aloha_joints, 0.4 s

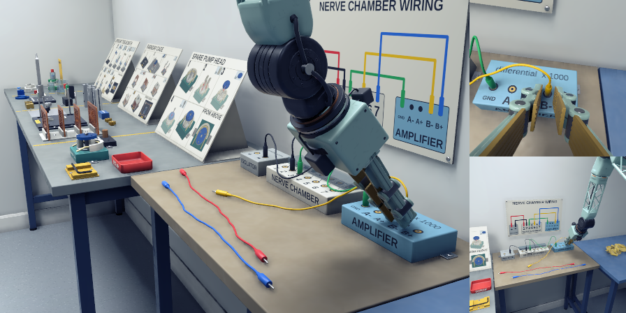R joints 3 54 112 -8 -28 4, 960 -27 71, 66 3 -75, 3 -100 -1, 22. Torso joints 218. Camera 365 -687 405, 40 88 -27, 91 -41 -1
[0.052, 0.942, 1.957, -0.138, -0.480, 0.072, 0.12, 0.218]

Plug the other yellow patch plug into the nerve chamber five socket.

[0.030, 0.832, 2.043, -0.085, -0.400, 0.089, 0.12, 0.218]
